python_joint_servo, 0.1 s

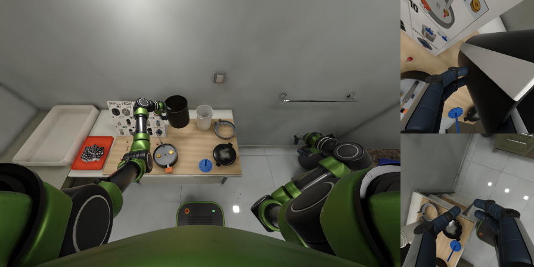R joints 56 4 130 50 -100 118, 404 -499 1214, 32 -15 -94, -87 -45 -22, 24, tips 0 -21 145, 12 20 146, -12 20 146. L joints 12 30 65 52 -70 111, 722 235 1061, 18 -22 -96, 62 -73 28, 0, tips 0 7 144, 12 -6 146, -12 -6 146. Torso joints 827. Base. Head 0 58. Camera 103 -1 1818, 53 0 -85, 0 -100 0
right.servo_j([0.971, 0.065, 2.275, 0.880, -1.750, 2.061])
right.gripper.move(0.024)
right.move_thumb(0.000, -0.021, 0.145)
right.move_index(0.012, 0.020, 0.146)
right.move_middle(-0.012, 0.020, 0.146)
left.servo_j([0.204, 0.528, 1.128, 0.899, -1.214, 1.933])
left.gripper.move(0.000)
left.move_thumb(0.000, 0.007, 0.144)
left.move_index(0.012, -0.006, 0.146)
left.move_middle(-0.012, -0.006, 0.146)
torso.move(0.827)
base.move(0.000, 0.000, 0.000)
head.move(0.000, 1.011)

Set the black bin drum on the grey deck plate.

right.servo_j([0.971, 0.062, 2.272, 0.880, -1.747, 2.057])
right.gripper.move(0.025)
left.servo_j([0.206, 0.525, 1.131, 0.907, -1.213, 1.928])
left.move_thumb(0.000, -0.017, 0.128)
left.move_index(0.012, 0.017, 0.133)
left.move_middle(-0.012, 0.017, 0.133)
torso.move(0.831)
